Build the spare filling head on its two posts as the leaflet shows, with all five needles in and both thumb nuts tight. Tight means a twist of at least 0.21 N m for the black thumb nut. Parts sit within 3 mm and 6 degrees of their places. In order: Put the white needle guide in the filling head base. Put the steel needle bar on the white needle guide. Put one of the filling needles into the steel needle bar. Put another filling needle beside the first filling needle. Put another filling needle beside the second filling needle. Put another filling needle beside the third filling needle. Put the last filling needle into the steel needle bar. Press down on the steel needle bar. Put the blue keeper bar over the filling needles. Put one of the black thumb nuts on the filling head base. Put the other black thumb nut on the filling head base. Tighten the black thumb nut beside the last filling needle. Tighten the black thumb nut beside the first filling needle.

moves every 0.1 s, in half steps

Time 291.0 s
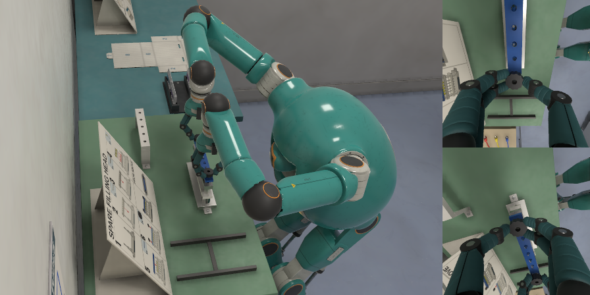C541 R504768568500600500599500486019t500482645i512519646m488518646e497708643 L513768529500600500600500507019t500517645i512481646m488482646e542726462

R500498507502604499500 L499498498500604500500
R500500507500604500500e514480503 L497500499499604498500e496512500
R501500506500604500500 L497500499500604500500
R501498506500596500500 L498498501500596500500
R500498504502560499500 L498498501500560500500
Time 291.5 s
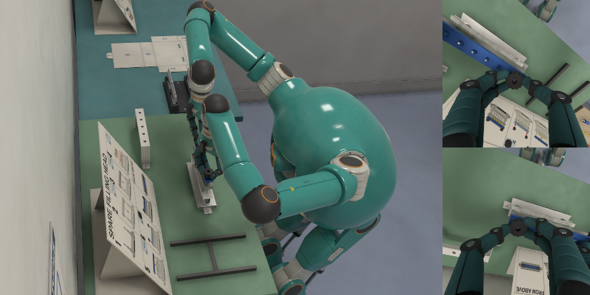C541 R504768569500600499547499412019t500483644i512519646m488518646e500704643 L513768528500600500564500423019t500517645i512481646m488482646e541729462

L500498500500522500500
R500498504500504500500
hold
hold
R499500503501498502500t500520491i500481493m500483493 L501500502t500479491i500519493m500518493
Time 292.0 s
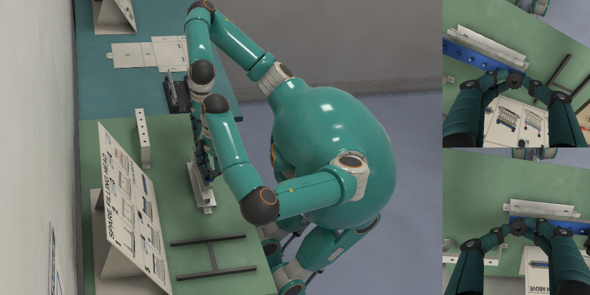C541 R504768569500600499537499407019t500483644i512520646m488519646e500704644 L512768528500600501557501418019t500517645i512481646m488482646e541730462

R499498503501496502500t500507497i500493498m500494498 Lt500493498i500507498m500506498
R501498502501492502500t500499500i500501500m500501500 L499498503499494498500t500501500i500499500m500499500
R501498502502484499500t500498500i500502500m500502500 L499496503499486498500t500502500i500498500m500498500
R500498500502464499500t500497500i500503500m500502500 L499498503500466500500t500502499i500497500m500497500
R500498500500440500500t500496500i500503500m500503500e497504499 L501498502500442500500t500503499i500496500m500496500e506482499
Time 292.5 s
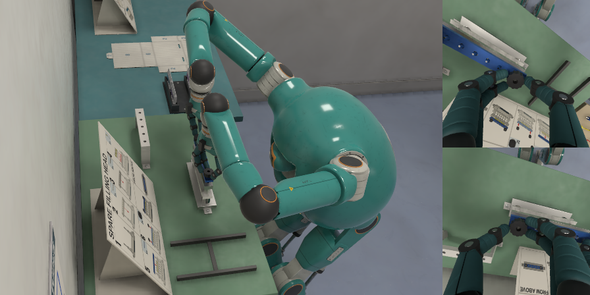C541 R504767569500600500555500416026t500480645i512523647m488522646e500704643 L512768529500600500571500430026t500521645i512478647m488479646e541729463

R500498500498416501500t500497500 L501500502500418500500t500505499i500496500m500496500
R500500500498400501500i500501500 L501500502500400500500t500506500
R499502498501394502500 L501500502500394500500t500503500m500498500
R499500498501394502500t500498500e492512495 L501500502499392498500e507474500
R501500497500392500500 L501500502500392500500
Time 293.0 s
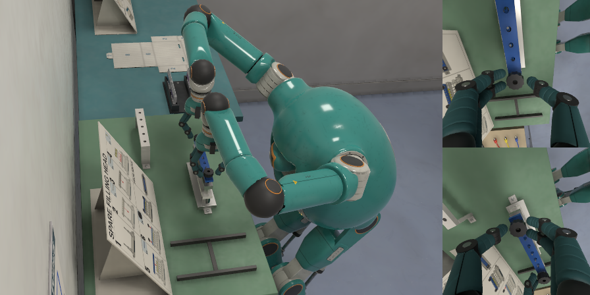C541 R504767569500600500600500494030t500477645i512525647m488524646e498708643 L513768529500600500599500516034t500526645i512475647m488475647e543723463

R501500497500392500500t500497501 L499498503500392500500
R501500497500392500500m500501500 L498500501500392500500
R501500497500392500500e493512497 L497500499500392500500e508474502
R502500499500392500500 L498500501500392500500
R502498499498392501500 L499498503500392500500
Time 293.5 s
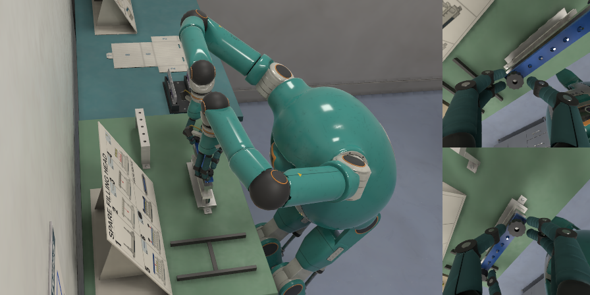C541 R504767568500600500558500581033t500474646i512525647m488525646e495712642 L512768529500600500540500592034t500526645i512475647m488475647e545717463

R502500499498392501500e492516498 L498500501500392500500e509474504
R502502499500392500500 L497500499500392500500
R502500499500392500500 L499500498500392500500
R503500501500392500500e493516500 L499502498500392500500
R501500502498392501500 L500500500500392500500e511474507
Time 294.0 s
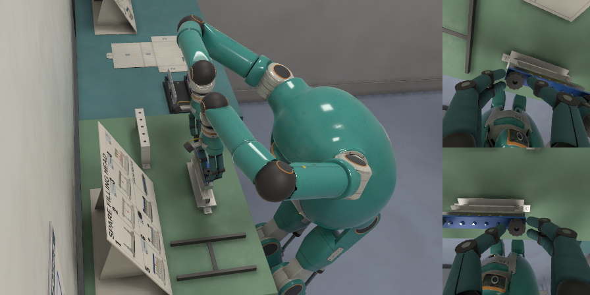C541 R504767568500600500462500593033t500474646i512525647m488525646e493717641 L512768529500600500444500583034t500526645i512475647m488475647e548711464

R501500502498392501500 L500498500500392500500
R501500502500392500500e493514497 L499498498500392500500
R503500501501392502500 L499500498500392500500
R500500500498394501500 L499500498500394500500e512474509
R501502502500392500500 L499502498499392498500
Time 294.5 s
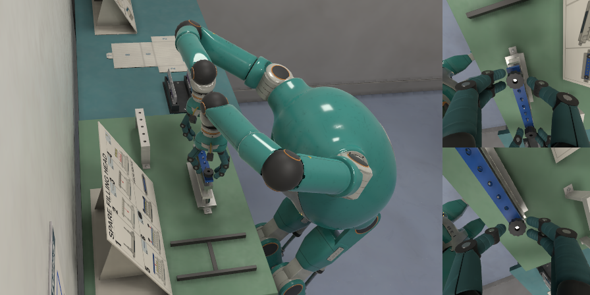C541 R504767568500600500402500518033t500474646i512525647m488525646e491721641 L512768529500600500400500497034t500526645i512475647m488475647e551704466

R499500503500392500500e494516494 L499500498500392500500
R499500503500392500500 L501500497500392500500
R501500502500392500500 L502500499500392500500e516470511
R500500500500392500500 L502500499500392500500
R498500501498392501500e495516496 L502500499500392500500e508486505
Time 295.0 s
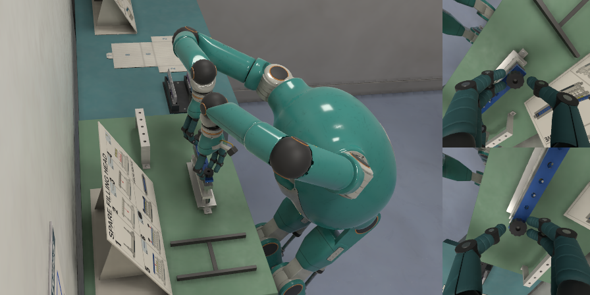C541 R505767569500600500432500426033t500474646i512525647m488525646e489726639 L512768529500600500449500414034t500526645i512475647m488475647e554697469

R498500501498392501500 L502500499500392500500
R498500501500392500500 L502500499500392500500
R498502501501400502500e493520493 L503500501500400500500
R498500501500438500500 L500500500500438500500
R500498500500476500500 L500500500500478500500
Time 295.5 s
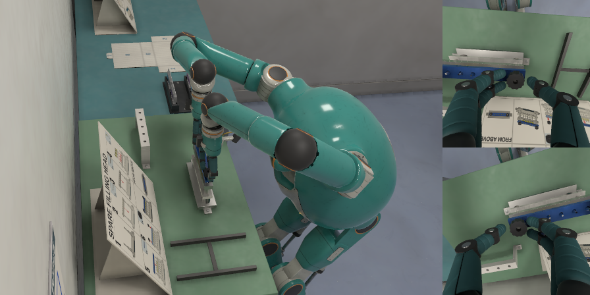C541 R504767569500600500504500400033t500474646i512525647m488525646e487731639 L512768529500600500525500403034t500526645i512475647m488475647e557693471

hold
hold
R500502500500502500500t500505500i500496500m500497500 Lt500497501i500504500m500504500
R499504503i500495500m500496500 L501502497t500496501i500505500m500505500
R499502503500504500500t500505500i500495500m500496500 L501502497500502500500i500505500m500505500
R500500500500508500500t500505500i500498500m500496500 L500500500500506500500t500495500i500505500m500505500
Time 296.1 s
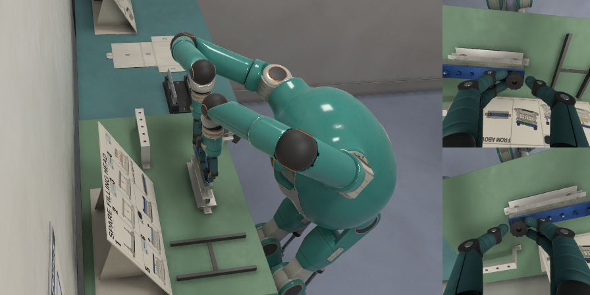C541 R504768569500600500503500400026t500479646i512522647m488523646e487731639 L512768528500600500524500403028t500523646i512479647m488479647e557693471

R500500500500516500500t500505500i500500499m500501500 L498500501500516500500t500494500i500505500m500501500
R500500500500532500500t500505500 L499500498500532500500t500494500i500502500m500499500
R501500502500564500500t500505498i500495499m500496499e506484506 L499500498500564500500t500495498i500505498m500505498
R502500499500594500500t500516493i500485496m500486496 L497500499500594500500t500484493i500514495m500514495
R502500499500606500500t500521490i500480494m500481494e508476502 L497500502500608500500t500475486i500523490m500523491
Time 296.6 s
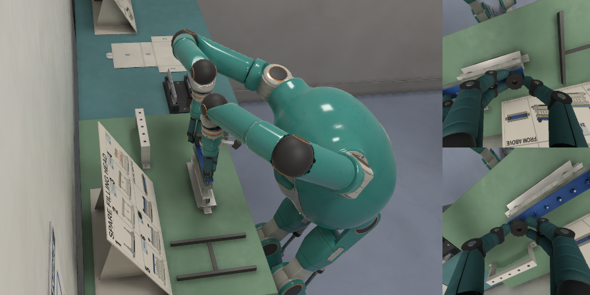C541 R504768569500600500458500409021t500483645i512521646m488522646e488729640 L512768528500600500478500402021t500519646i512480647m488480646e555697469

R502500499502608499500t500520490 L497500502500610500500t500471484i500525489m500525490
R502500499500610500500t500521489i500481493 L497500502500610500500t500472485
R501500497500612500500t500524488i500479492m500481493e508478505 L498498504500610500500e488524491
R499500498500612500500t500525486i500478491m500480492 L498498504500612500500
R499500498499610498500t500528485i500476490m500478491 L499498503500610500500
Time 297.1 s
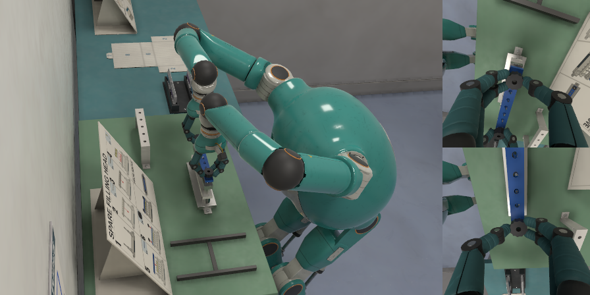C541 R505768568500600500401500488019t500483645i512520646m488520646e490723640 L512768529500600500405500468019t500517645i512481646m488482646e551705466

R499500498499610498500e508480505 L499498503501610502500e489524493
R497500499502610499500 L500498504501610502500
R497500499502610499500m500479492 L500498504500610500500
R496500500500612500500e509482504 L500498504500610500500e489520497
R497500502500612500500 L502498503500612500500
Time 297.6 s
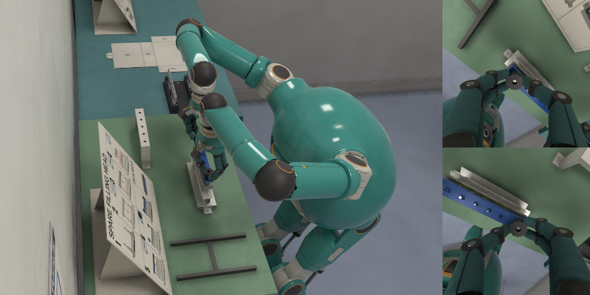C541 R505768567500600500439500579019t500483645i512519646m488520646e492718641 L512769529500600500424500564019t500517645i512481646m488481646e547711464

R497500502500610500500 L502498503501610502500
R495500503500610500500e510482505 L502500503500610500500e491520494
R495500503500612500500 L503498501500612500500
R496500505500612500500 L503498501500612500500
R496498505501610497500e510482505 L503498501502610499500e494522494
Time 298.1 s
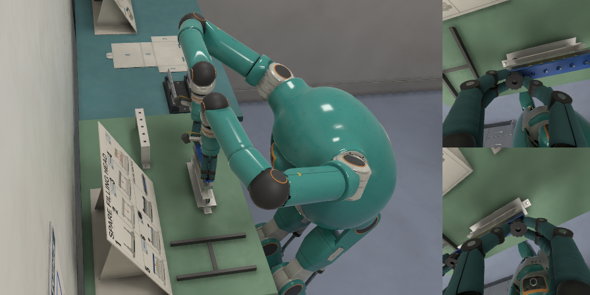C541 R504768567500600500536500593019t500483645i512519646m488520646e494714641 L512769529500600499516501599019t500518645i512481646m488482646e545718463

R496500505501610497500 L503498501503610501500
R499500506500612500500 L503498501501610502500
R499498506501612502500e510482505 L502498499500612500500e493520497
R499500506500610500500 L502498499500610500500
R499500506500610500500 L502498499500610500500
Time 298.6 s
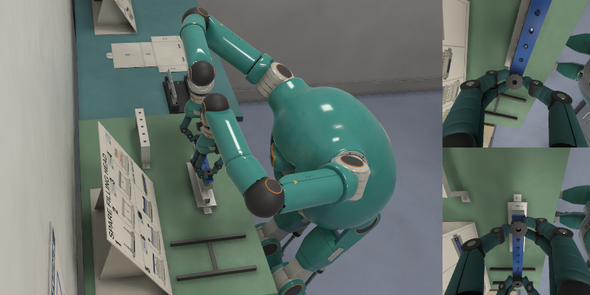C541 R503768568500600500599500517019t500483645i512519646m488520646e496710642 L513769529500600500593500537019t500518645i512481646m488482646e543724462

R500498507500610500500e512482504 L501498497500610500500
R501500506502610499500 L499498498500610500500e501504497
R500500504502610499500 L499498498500610500500e503494498
R502498503500610500500 L499498498500610500500
R502500503500604500500 L499498498500604500500e497510499
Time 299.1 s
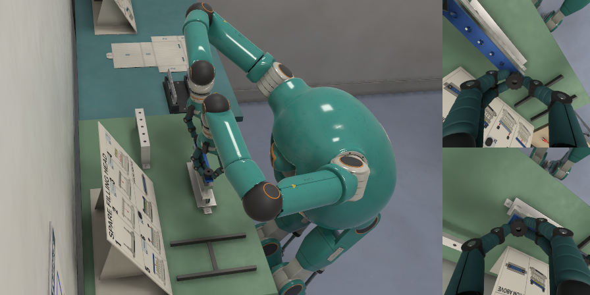C541 R504768569500600500566500425019t500484645i512520646m488520646e499705643 L513769528500600500580500440019t500518645i512482646m488482646e542727462

R502500503500566500500 L499498498500566500500
hold
L500498500499504498500
hold
L500498500500500500500
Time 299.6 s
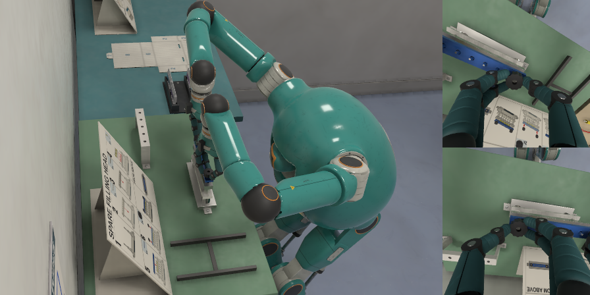C541 R504768569500600500541500409019t500484645i512520646m488520646e500704643 L513769528500600500559500419019t500517645i512481646m488482646e542728462

Rt500521490i500482494m500483494 Lt500479490i500519493m500518493
Rt500507497i500494498m500494498 Lt500493497i500507498m500506498
Rt500499500i500501500m500501500 L500498500500498500500t500501500i500499500m500499500
R500496500500494500500t500498500i500502500m500502500 L500496500500494500500t500502500i500498500m500498500
R500496500500484500500t500497500i500502500m500503500e502494499 L499494503500486500500t500503500i500497500m500497500
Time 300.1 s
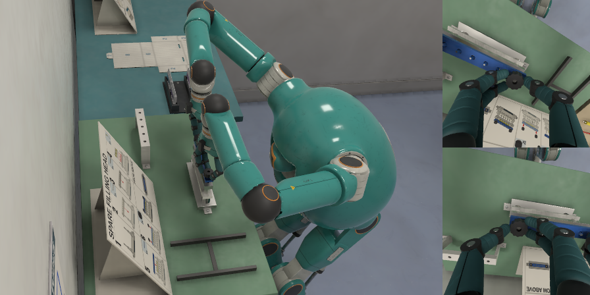C541 R504768569500600500543500410023t500482645i512522647m488522647e500704643 L513769528500600500561500421024t500520645i512480647m488480647e542727462

R500496500500464500500t500496500i500503500m500504500 L499496503499464498500t500503500i500496500m500496500
R499498498500442500500t500493500i500504500m500504500 L501498502499442498500t500505500i500496500m500496500
R499502498500418500500i500502500m500502500 L501502502500418500500t500505500
R501500497500400500500m500499500 L500500500500402500500t500503500
R501500497500394500500m500499500e492512495 L501500502500394500500
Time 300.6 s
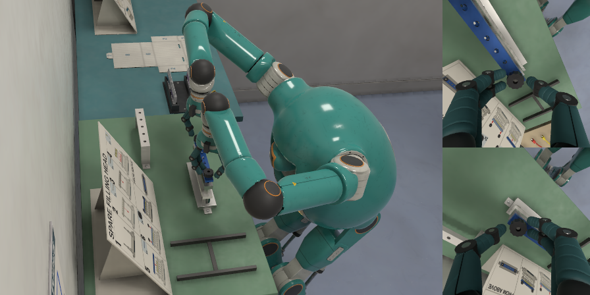C541 R504767569500600500587500450034t500474645i512526647m488526647e498707643 L513768529500600500595500469034t500526645i512475647m488475647e543724462

R499500498500392500500 L501500502500392500500e508476502
R499498498498394501500 L501500502500394500500
R499500498498394501500 L499500503500394500500
R501500497499392503500 L498500501500392500500e509474504
R501500497501392502500 L498498501500392500500
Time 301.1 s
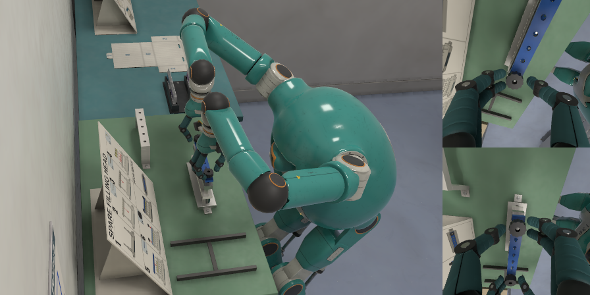C541 R504767568500600500589500546034t500474645i512526647m488525647e496711642 L512768529500600500577500563034t500526645i512475647m488475647e545718463

R502500499500392500500e493510497 L498498501500392500500
R502500499500392500500 L498500501500392500500
R502500499500392500500 L498500501500392500500
R503502501500392500500 L500502500500392500500e510476505
R502500499498394501500e494514499 L497500499500392500500
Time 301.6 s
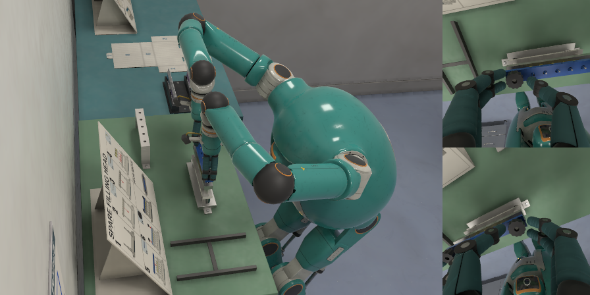C541 R504767568500600500509500600034t500474645i512526647m488525647e493715641 L512768529499600500488500599034t500526645i512475647m488475647e547712464

R503498501498394501500 L497500499500392500500
R503498501500392500500 L497498499500392500500
R501502502500392500500e492514495 L499500498500394500500e511476507
R501502502500392500500 L499500498500392500500
R501500502500394500500 L500500500500392500500e512472509
